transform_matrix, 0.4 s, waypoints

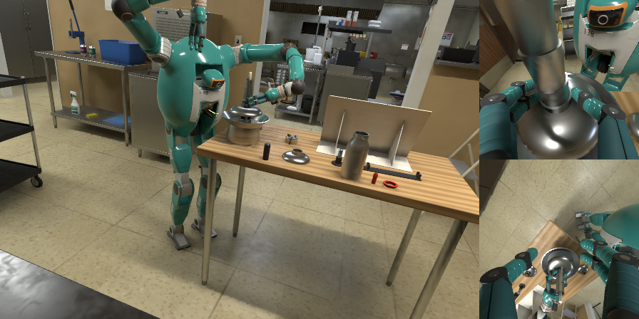R 346 -209 1252, 0 0 -100, -98 22 0, 66, tips 0 -42 145, 12 40 146, -12 41 147. L 408 43 1024, -63 -64 -43, -64 75 -18, 47, tips 0 26 146, 12 -40 146, -12 -36 147. Base. Camera 1485 -851 1336, -71 58 -40, 59 80 10
right matrix: -0.222 -0.975 -0.001 0.346 -0.975 0.222 0.000 -0.209 0.000 0.001 -1.000 1.252; gripper: 0.066; thumb: 0.000 -0.042 0.145; index: 0.012 0.040 0.146; middle: -0.012 0.041 0.147
left matrix: -0.435 -0.639 -0.634 0.408 -0.163 0.749 -0.642 0.043 0.886 -0.176 -0.430 1.024; gripper: 0.047; thumb: 0.000 0.026 0.146; index: 0.012 -0.040 0.146; middle: -0.012 -0.036 0.147
base: 0.000 0.000 0.000

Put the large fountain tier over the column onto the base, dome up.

right thumb: 0.000 -0.043 0.145; index: 0.012 0.042 0.146
left matrix: -0.434 -0.640 -0.634 0.408 -0.167 0.749 -0.641 0.043 0.885 -0.173 -0.432 1.023; gripper: 0.056; thumb: 0.000 0.031 0.146; index: 0.012 -0.046 0.146; middle: -0.012 -0.040 0.147
